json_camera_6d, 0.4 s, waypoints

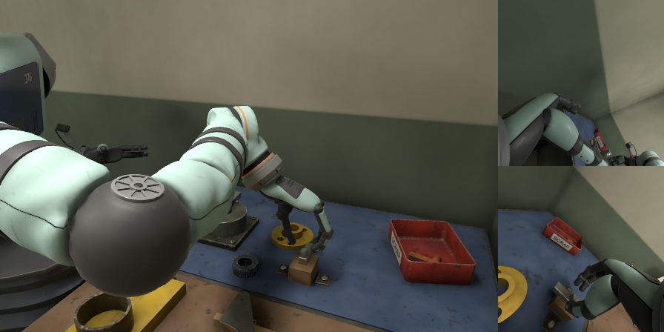R 85 116 599, 10 92 39, 90 8 -43, 26, tips 13 20 104, 20 58 105, 5 59 105. L -290 -38 896, 67 -5 -74, -74 3 -67, 81, tips 13 10 103, 18 -89 104, 3 -90 105. Camera 394, -3 -93 -37
{"right": {"position": [0.085, 0.116, 0.599], "rotation": [0.422, -0.392, 0.818, 0.901, 0.081, -0.426], "gripper": 0.026, "thumb": [0.013, 0.020, 0.104], "index": [0.020, 0.058, 0.105], "middle": [0.005, 0.059, 0.105]}, "left": {"position": [-0.290, -0.038, 0.896], "rotation": [-0.056, -0.998, 0.023, -0.739, 0.025, -0.673], "gripper": 0.081, "thumb": [0.013, 0.010, 0.103], "index": [0.018, -0.089, 0.104], "middle": [0.003, -0.090, 0.105]}}

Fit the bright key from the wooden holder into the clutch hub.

{"right": {"position": [0.089, 0.130, 0.606], "rotation": [0.425, -0.345, 0.837, 0.905, 0.137, -0.403], "gripper": 0.016, "thumb": [0.013, 0.025, 0.104], "index": [0.020, 0.054, 0.105], "middle": [0.005, 0.052, 0.105]}, "left": {"position": [-0.290, -0.038, 0.896], "rotation": [-0.057, -0.998, 0.024, -0.738, 0.026, -0.674], "gripper": 0.081, "thumb": [0.013, 0.010, 0.103], "index": [0.018, -0.089, 0.104], "middle": [0.003, -0.089, 0.105]}}
